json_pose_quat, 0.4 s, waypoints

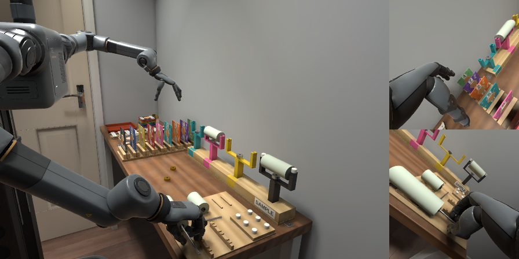R 469 -463 26, 21 2 -98, 95 24 21, 16, tips 17 31 123, 25 63 125, 6 63 125, -13 40 66. L 559 290 253, 0 0 -100, -99 12 0, 96, tips 17 13 122, 29 -106 123, 6 -107 125, -18 -107 121. Base. Camera 325 -980 476, 28 92 -29, 96 -28 2
{"right": {"position": [0.469, -0.463, 0.026], "rotation": [0.078, 0.612, 0.784, 0.073], "gripper": 0.016, "thumb": [0.017, 0.031, 0.123], "index": [0.025, 0.063, 0.125], "middle": [0.006, 0.063, 0.125], "ring": [-0.013, 0.040, 0.066]}, "left": {"position": [0.559, 0.290, 0.253], "rotation": [0.001, -0.662, 0.749, -0.001], "gripper": 0.096, "thumb": [0.017, 0.013, 0.122], "index": [0.029, -0.106, 0.123], "middle": [0.006, -0.107, 0.125], "ring": [-0.018, -0.107, 0.121]}, "base": [0.000, 0.000, 0.000]}

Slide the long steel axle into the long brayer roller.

{"right": {"position": [0.479, -0.511, 0.026], "rotation": [0.032, 0.614, 0.788, 0.026], "thumb": [0.017, 0.030, 0.124], "index": [0.026, 0.063, 0.125]}, "left": {"position": [0.560, 0.290, 0.253]}}
